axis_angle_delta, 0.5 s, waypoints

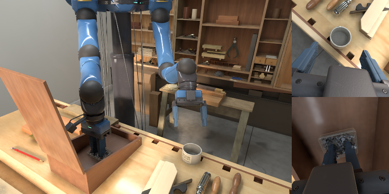R 750 -204 31, 8 0 -100, 71 70 6, 23. L 768 132 110, 63 -14 -76, -21 -98 0, 94. Camera 1354 -178 512, -88 21 -42, 23 97 1

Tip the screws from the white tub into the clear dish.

right position: 0.1 -0.5 2.4; rotation: 0.22 0.97 0.00 0.5; gripper: 7.3
left position: 0.2 -0.1 -0.1; rotation: 0.27 0.96 -0.03 0.1
